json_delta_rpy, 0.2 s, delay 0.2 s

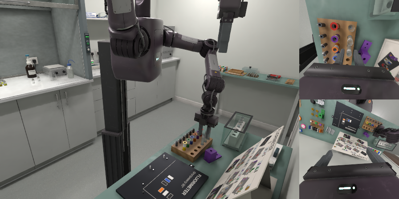R 391 -268 586, 0 0 -100, 0 100 0, 110. L 395 24 99, 0 0 -100, 90 -43 0, 29. Base. Camera 348 -857 639, -26 89 -38, 96 29 2

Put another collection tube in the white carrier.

{"left": {"grip": 0.11}}
